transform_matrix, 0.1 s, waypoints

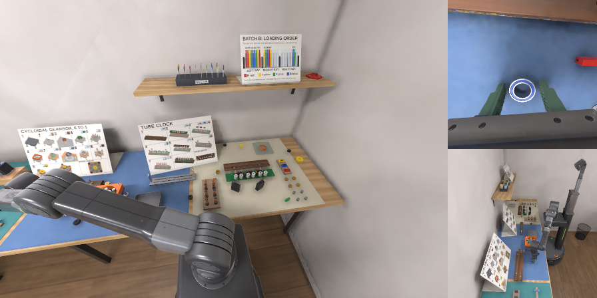R 365 694 13, 0 0 -100, 16 -99 0, 54. Base. Head -9 41. Camera -86 -8 723, 74 -11 -66, -15 -99 0
matrix: 0.987 0.162 -0.002 0.365 0.162 -0.987 0.000 0.694 -0.002 0.000 -1.000 0.013; gripper: 0.054
base: 0.000 0.000 0.000
head: -0.149 0.722

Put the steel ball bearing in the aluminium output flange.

matrix: 0.988 0.153 -0.002 0.364 0.153 -0.988 0.001 0.693 -0.001 -0.001 -1.000 0.014
head: -0.145 0.722
